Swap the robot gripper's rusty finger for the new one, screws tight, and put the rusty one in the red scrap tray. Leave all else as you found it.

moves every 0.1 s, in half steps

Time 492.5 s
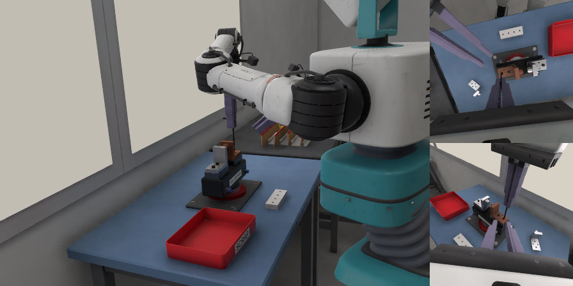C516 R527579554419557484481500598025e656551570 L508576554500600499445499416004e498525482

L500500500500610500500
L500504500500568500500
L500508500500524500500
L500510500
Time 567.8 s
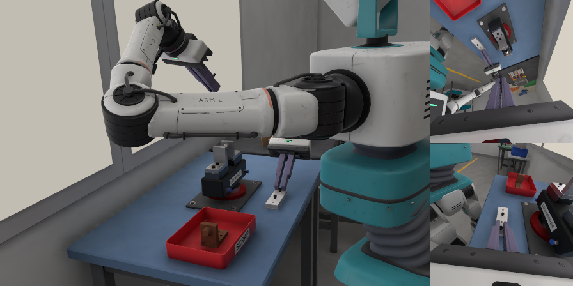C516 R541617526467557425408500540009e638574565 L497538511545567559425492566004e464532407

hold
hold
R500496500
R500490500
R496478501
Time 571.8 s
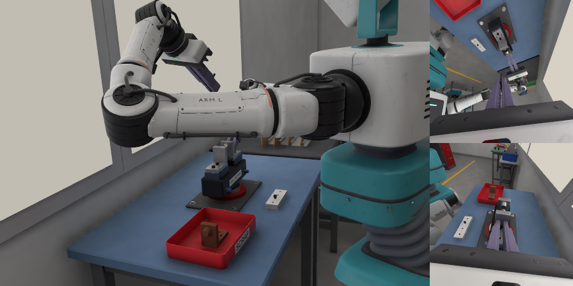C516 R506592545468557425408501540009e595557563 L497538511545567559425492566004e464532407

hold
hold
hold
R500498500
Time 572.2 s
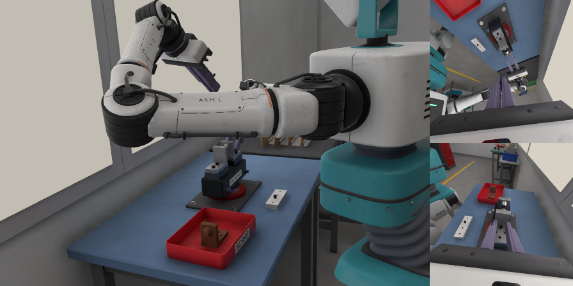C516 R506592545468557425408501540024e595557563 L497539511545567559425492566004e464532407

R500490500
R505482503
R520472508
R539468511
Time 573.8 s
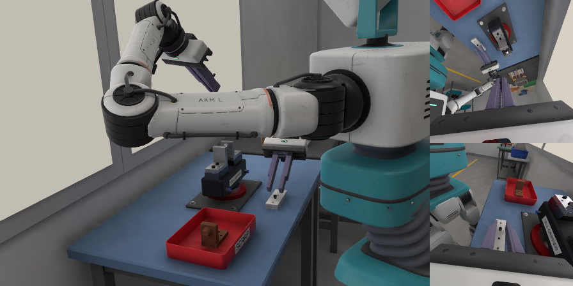C516 R536615514467557425408500540024e633575565 L497538511545567559425492566004e464532407

R498526492
R499514496
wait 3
R500500500500500500476
hold
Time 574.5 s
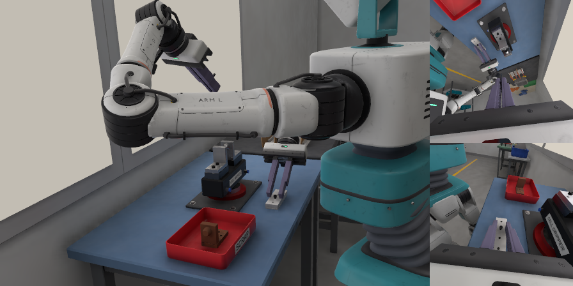C516 R535618514467557425408500540024e633577564 L497538511545567559425492566004e464532407

hold
hold
hold
hold
R500498500
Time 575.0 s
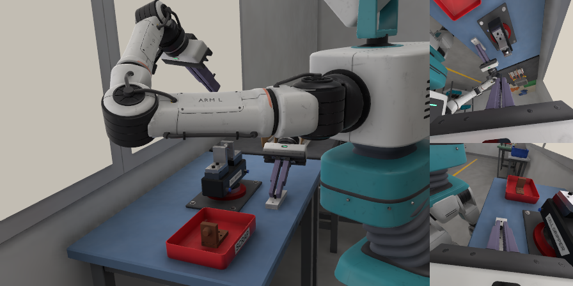C516 R535618514467557425408500540009e633577564 L497538511545567559425492566004e464532407

R500492500
R499480504
R501468508
R502456520
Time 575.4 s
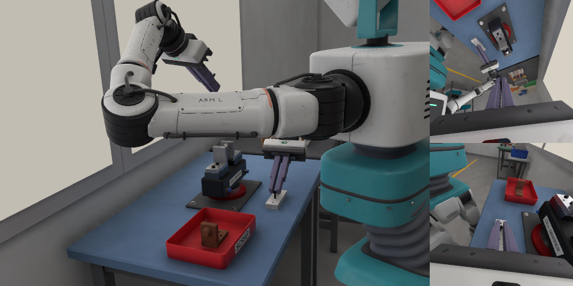C516 R535614515467557425408500540009e633575565 L497538511545567559425492566004e464532407

R505444542
R506432563
R503426581
R492426587500500500500
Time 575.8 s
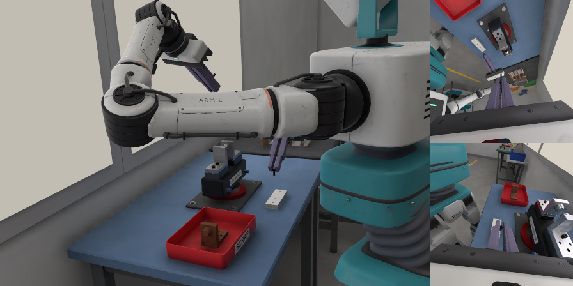C516 R537600528467557425408500540009e633568568 L497538511545567559425492566004e464532407

R476428588
R457434581
R435446573
R417462556
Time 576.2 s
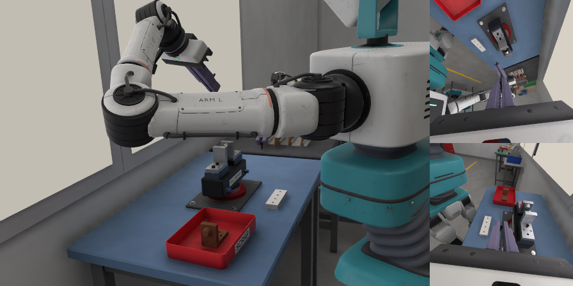C516 R528585546467557424408500540009e620560571 L497538511545567559425492566004e464532407

R403480538
R412502520
R435520508
R461526504
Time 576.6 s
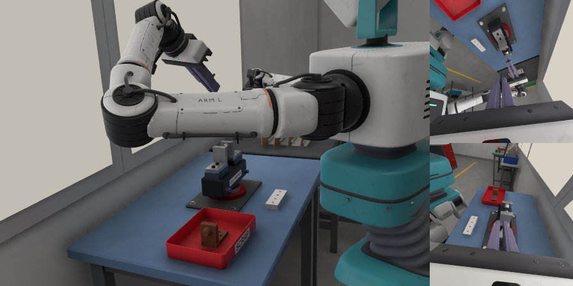C516 R511584551468557424408500539009e598553566 L497539511545567559425492566004e464532407

R484526501
R496518501
R498508501500502500500
hold
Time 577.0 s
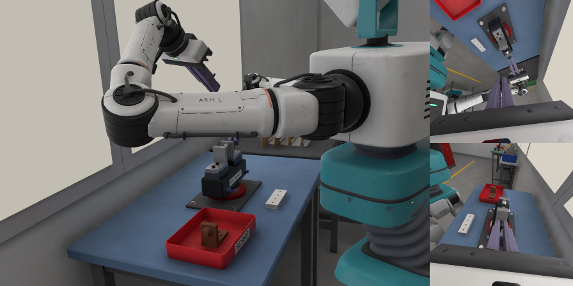C516 R509587552467557425409500540009e596554565 L497538511545567559425492566004e464532407

hold
hold
R501504497502500499500
R501508497501498497500
R502510499
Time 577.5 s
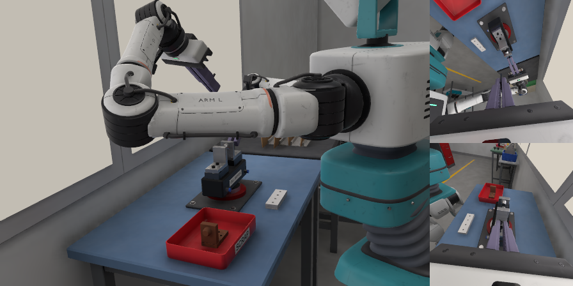C516 R509588551467558425408500540009e596554565 L497538511545567559425492566004e464532407

R500508500500500500500
R500508500
R500508500
hold
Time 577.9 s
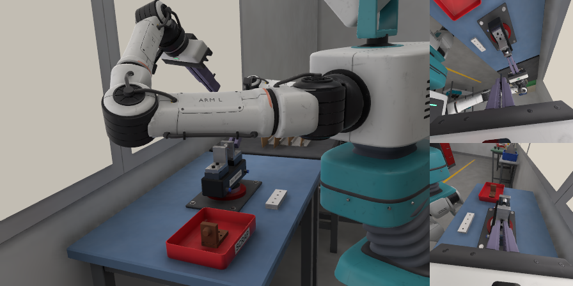C516 R509590551467558425408500540009e596555564 L497538511545567559425492566004e464532407

hold
hold
R500504500
R500508500
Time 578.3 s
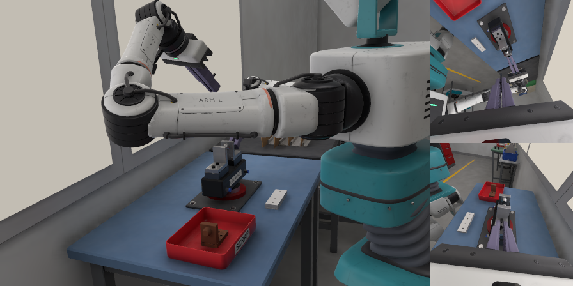C516 R509591551467558425408500540009e596555564 L497538511545567559425492566004e464532407

R500510500
R500508500
hold
hold
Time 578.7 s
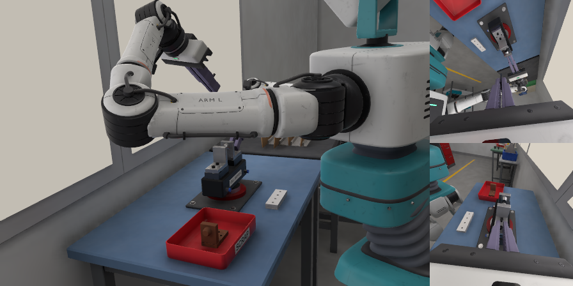C516 R508592551467558425408500540009e596556564 L497538511545567559425492566004e464532407

R502504499500500500515
hold
hold
hold
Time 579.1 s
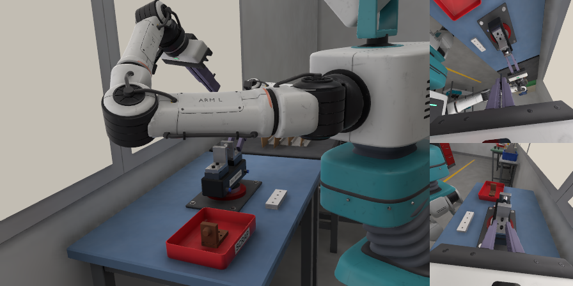C516 R509592551467558425408500540024e596556564 L497538511545567559425492566004e464532407

R500500500
hold
R501494502 L506504506498502501500
R501486504 L519512513491506505500
R507470510502506499500 L534526529481510512500
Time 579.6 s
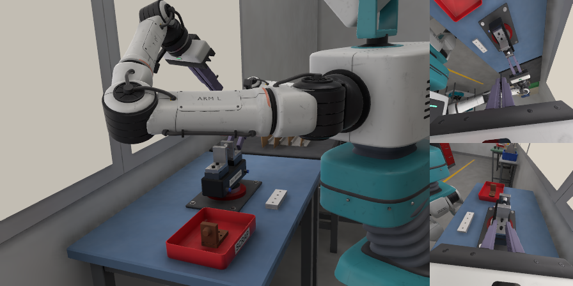C516 R509590552467558425409500541024e596555564 L500540513545571555427493568004e464531410

R521456520504516501500 L548538550471514520500
R538452534503530501500 L551544566462516527500
R551458542501544502500 L541546575460516534500
R553466542499548503500e639504527 L526548580462514538500
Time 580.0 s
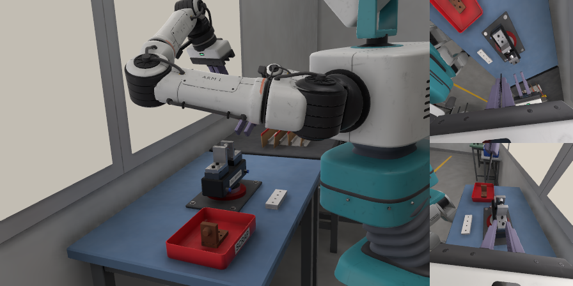C516 R518581559448559438423498563024e616556571 L510550528533591526437500578004e468522440

R543478530496540501500 L509552585464512543500
R526488517494526500500 L493556584466510545500
R511496507496512499500 L484558574473506540500
L482554556483502531500
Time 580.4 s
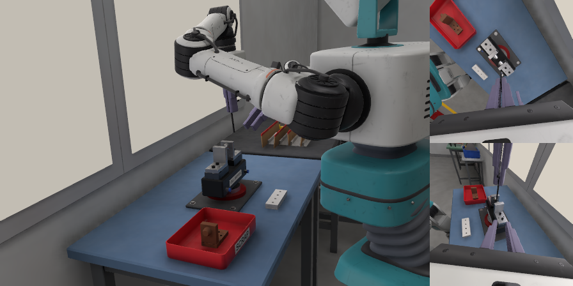C516 R523578563438558447435500576024e633556573 L509562544505600501442502582004e488514470

L485548532493502519500
L492542513499502509500
L495530504501500502500
L498518501
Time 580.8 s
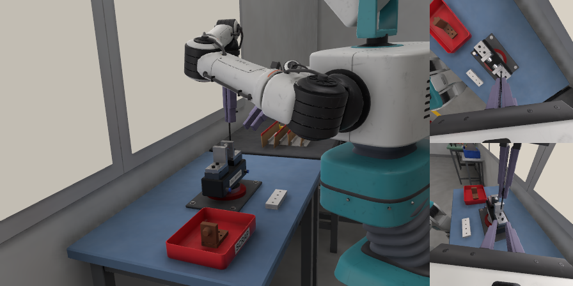C516 R523578563439558446434500575024e633556573 L507570547499600499443500582004e493517476

hold
L500502500
hold
hold
L500504500500502500500
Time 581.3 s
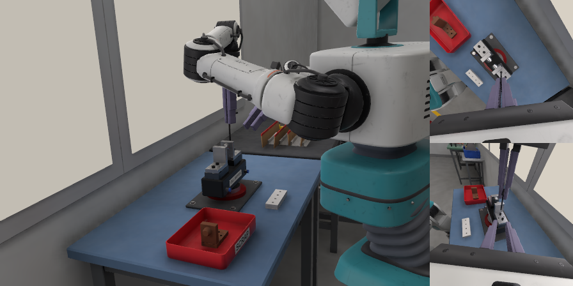C516 R523578563439558446434500575024e633556573 L507570547499600500443500582004e492517475

L499510498
L499516498500502500500
L500520500501504497500
L500518500
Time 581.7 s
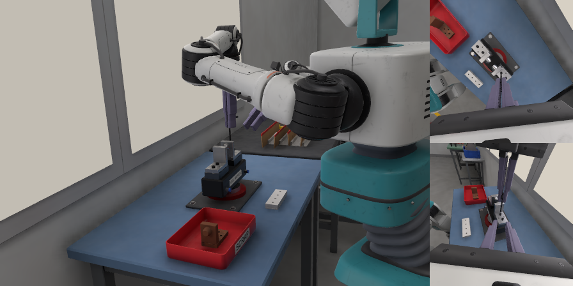C516 R523578563439558446434500575024e633556573 L507574547500600500445500583004e491519475

L498512501500500500500
L500510500
L502510499
L500510500
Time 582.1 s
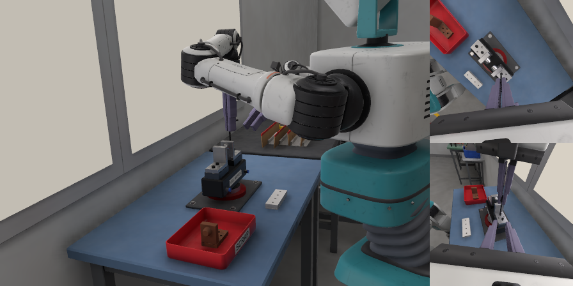C516 R523578563439558446434500575024e633556573 L507576547499600500445500583004e490520475

L498508501
L500506500
hold
hold
L501502497500546500500
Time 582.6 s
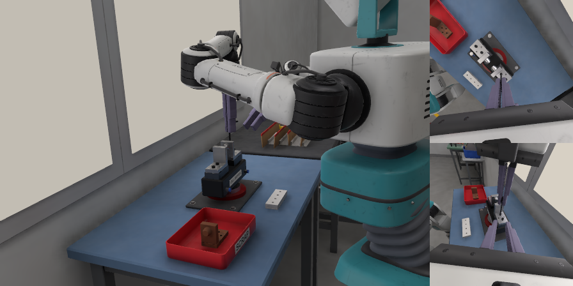C516 R523578563439558446434500575024e633556573 L507577547500600500445500583004e490521475

L501502496500592500500
L501502496500610500500
L501502496500610500500
L498502494500610500500
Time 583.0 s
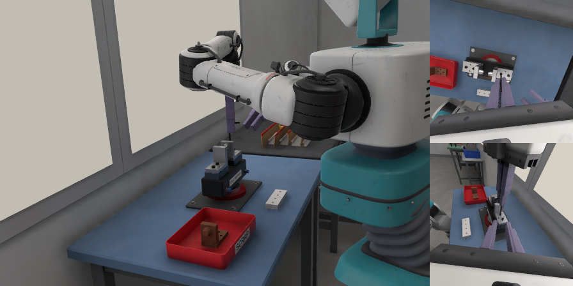C516 R523578563439558446434500575024e633556573 L507577546499600500517500599004e489521474

L498502494500610500500
L496502495500610500500
L497502497498612501500
L495502497498612501500
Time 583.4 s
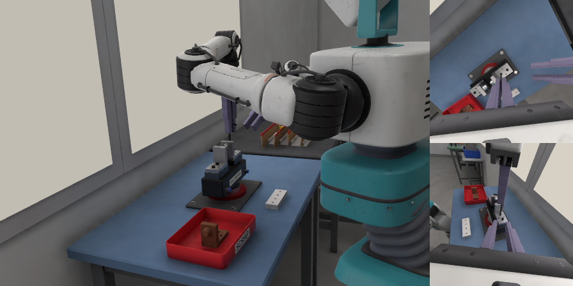C516 R523578563439558446434500575024e633556573 L507577545500600501584500553004e488523473

L495502497500610500500
L496502499500610500500
L496502499500610500500
L496502501500610500500
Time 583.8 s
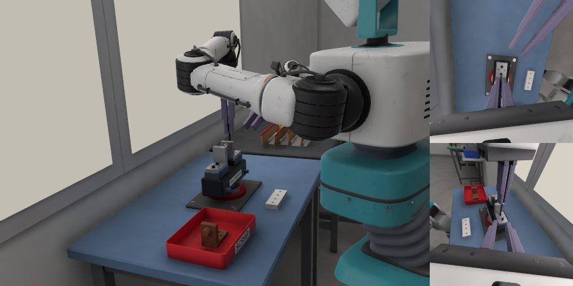C516 R523578563439558446434500575024e633556573 L506577545500600501596500474004e488523473

L496502501500610500500
L497502503498610501500
L497502503498612501500
L497502503500612500500
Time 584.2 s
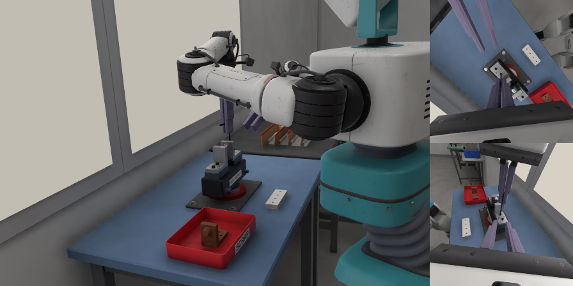C516 R523578563439558446434500575024e633556573 L505577546501600500545499411004e488524474

L499502504500610500500
R500500500 L499502504500610500500
L501502504501610502500
L501502504500610500500
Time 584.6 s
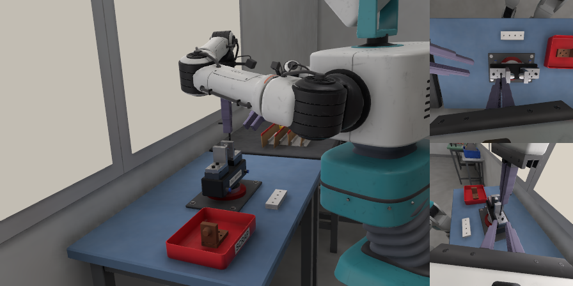C516 R523578563439558446434500575024e633556573 L505577547500600500464500407004e489524475

L501502504500612500500
L503502503500612500500
L505502503501610502500
L504502501501610502500
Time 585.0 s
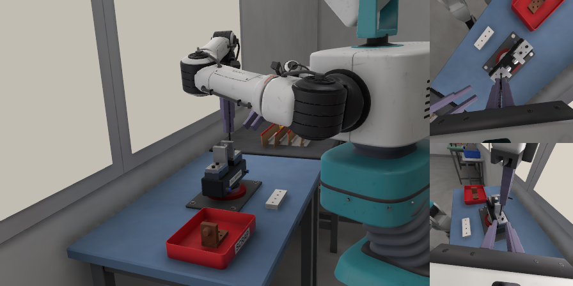C516 R523578563439558446434500575024e633556573 L506577548500600500407500464004e490525476

L504500501500604500500
L503494501500564500500
L500488500500514500500
L498486501500454500500
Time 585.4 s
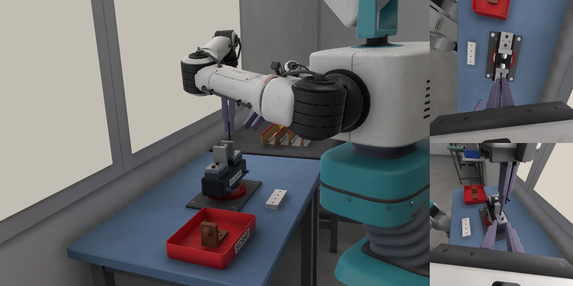C516 R523579563439558446434500575024e633556573 L506576548500600500401500510004e491524476

L497494499500408500500
L496500499500388500500
L495500497500384500500
L495498497499382498500
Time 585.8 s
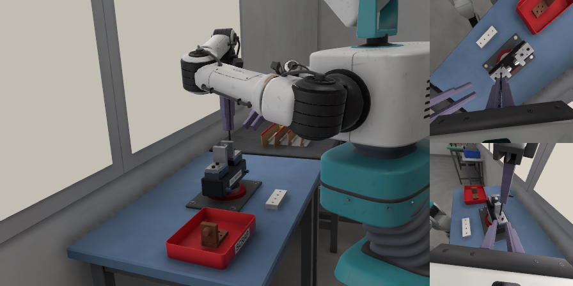C516 R523578563439558446434500575024e633556573 L505576547500600499422500438004e490523476

L497500497499382498500
L499500496500382500500
L501500496500384500500
L501500496500384500500
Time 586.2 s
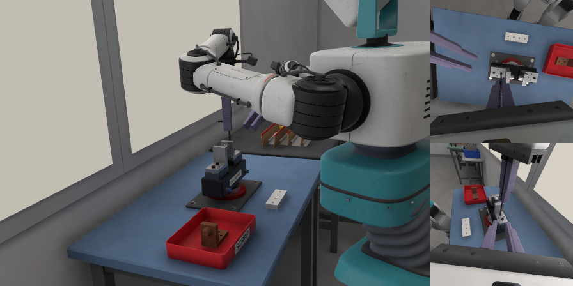C516 R523578563439558446434500575024e633556573 L505575547500600500498500400004e489523475

L501500496499382498500
L503500497500382500500
L506500498500384500500
L509500501500384500500
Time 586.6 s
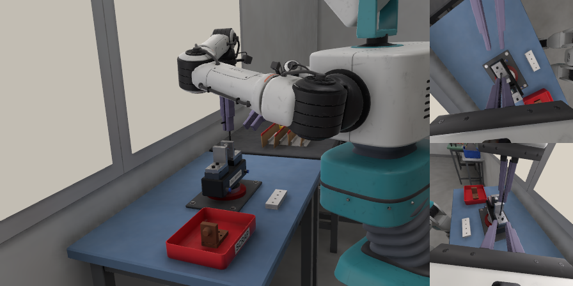C516 R523578563439558446434500575024e633556573 L506576546500600500576500435004e489522474

L508500504499382498500
L508500506499382498500
L506500506500382500500
L503500503500382500500
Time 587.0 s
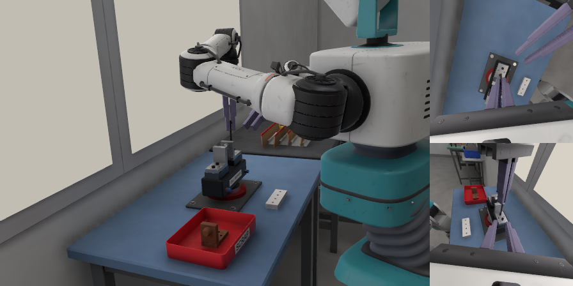C516 R523578563439558446434500575024e633556573 L507576547501600500598499518004e490522475

L500500500500382500500
L498500501498384501500
L498498501498384501500
L500498500500382500500
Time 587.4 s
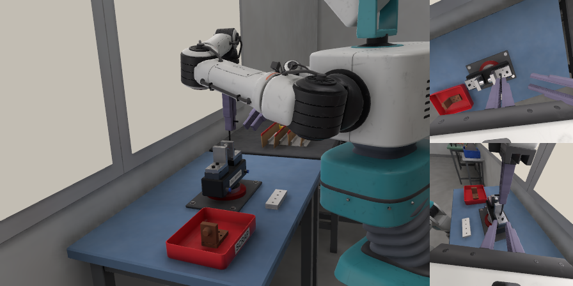C516 R523578563439558446434500575024e633556573 L507576547500600500558500582004e490521475

L502500499500382500500
L499502498500384500500
L500502500500392500500
L500504500499432498500
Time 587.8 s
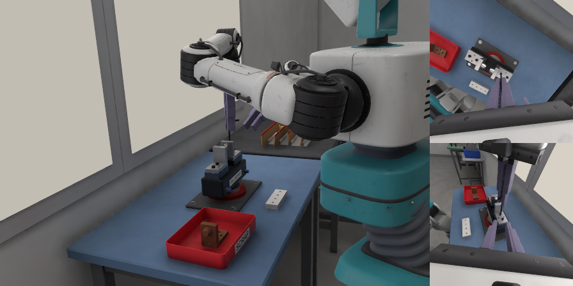C516 R523578563439558446434500575024e633556573 L507576547499600500465499594004e490519475

L500506500499474498500
L500510500
L500510500
hold
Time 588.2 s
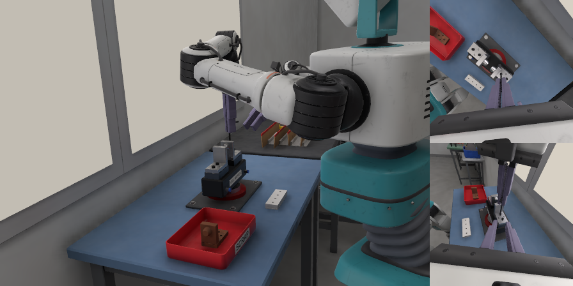C516 R523578563439558446434500575024e633556573 L507577547500600500455500589004e490520475

hold
L501502497500550500500
L501502496500598500500
L500502494500616500500
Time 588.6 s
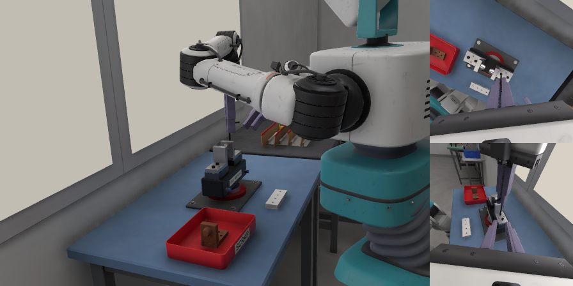C516 R523578563439558446434500575024e633556573 L507577547500600500489500599004e490521474

L500502494500618500500
L498502494500618500500
L496502495500618500500
L497502497500618500500
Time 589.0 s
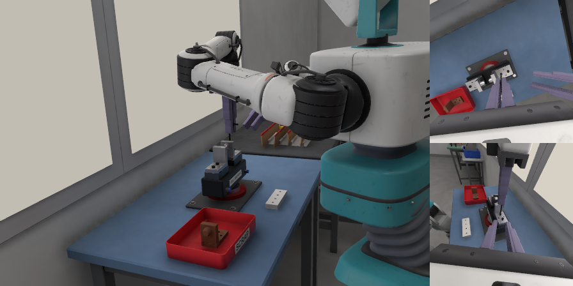C516 R523578563439558446434500575024e633556573 L507577546500600501570499571004e488522473

L497502497498616501500
L495502497498616501500
L496502499500618500500
L496502499500618500500
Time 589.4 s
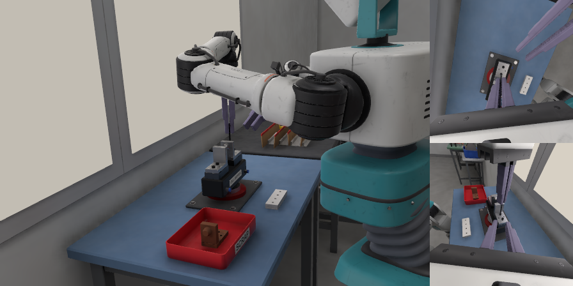C516 R523578563439558446434500575024e633556573 L506577545500600500600500491004e488523473

L494502502500618500500
L494502502500618500500
L497502503500616500500
L497502503500616500500
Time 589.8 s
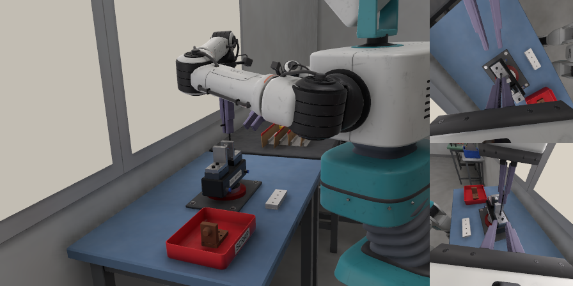C516 R523578563439558446434500575024e633556573 L505577546501600501565500424004e488524474

L497502505498618501500
L499502504499618503500
L501502504501618502500
L501502504500618500500
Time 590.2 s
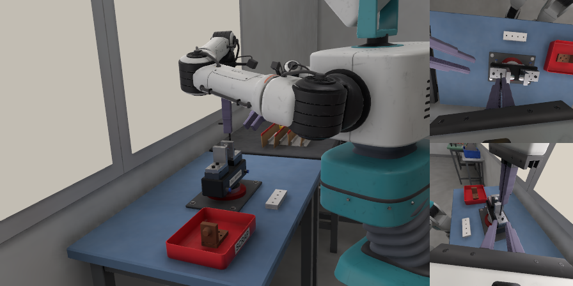C516 R523578563439558446434500575024e633556573 L505577547500600500471500404004e489524475

L501502504500616500500
L503502503500616500500
L503502503500618500500
L505502503500618500500
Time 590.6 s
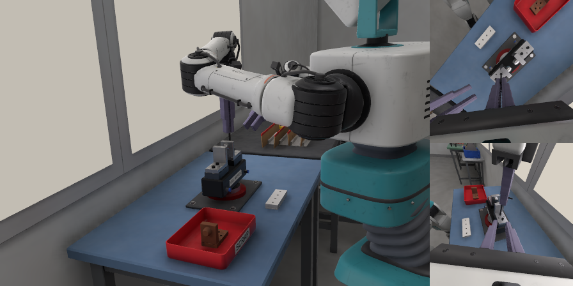C516 R523578563439558446434500575024e633556573 L506577548500600500408500461004e490524476

L504500501500610500500
L504494501500568500500
L502488499500516500500
L498486501500454500500
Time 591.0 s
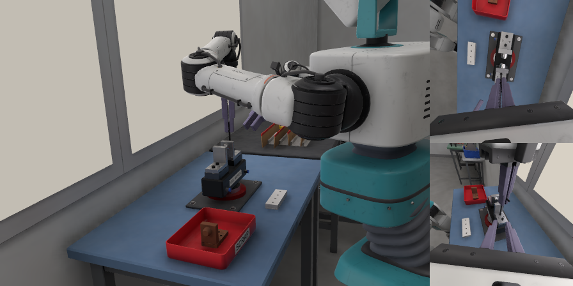C516 R523579563439558446434500575024e633556573 L506577548500600499401500512004e491524476

L496494499500406500500
L496500499500386500500
L495500497500384500500
L497498497500384500500
